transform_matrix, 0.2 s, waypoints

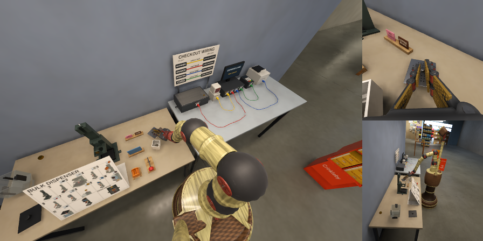R 633 240 781, 66 56 -50, 71 -68 18, 12. Base. Camera 46 172 1716, 55 -17 -82, -29 -96 0
matrix: 0.242 0.715 0.656 0.633 0.475 -0.677 0.562 0.240 0.846 0.176 -0.503 0.781; gripper: 0.012
base: 0.000 0.000 0.000

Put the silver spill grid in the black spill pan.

matrix: 0.242 0.715 0.656 0.634 0.476 -0.677 0.562 0.240 0.846 0.176 -0.504 0.798; gripper: 0.000
